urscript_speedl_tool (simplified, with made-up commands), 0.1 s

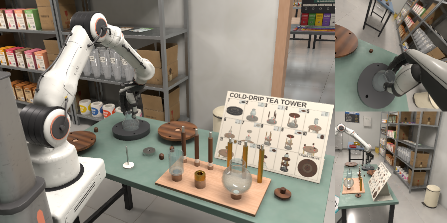R -226 623 1456, -1 100 2, -62 -2 79, 44, tips 22 34 176, 34 99 178, 8 98 178, -14 61 79, -31 59 72. Camera 731, -2 39 92, 100 5 0

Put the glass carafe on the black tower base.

speedl(in_tool([0.000, 0.000, 0.000, 0.00, 0.00, 0.00]), a=5)
rq_move(169)
set_thumb([-0.001, -0.035, 0.007])
set_index([0.001, 0.022, 0.007])
set_middle([0.000, 0.019, 0.006])
set_ring([0.000, 0.000, 0.000])
set_little([0.000, 0.000, 0.000])
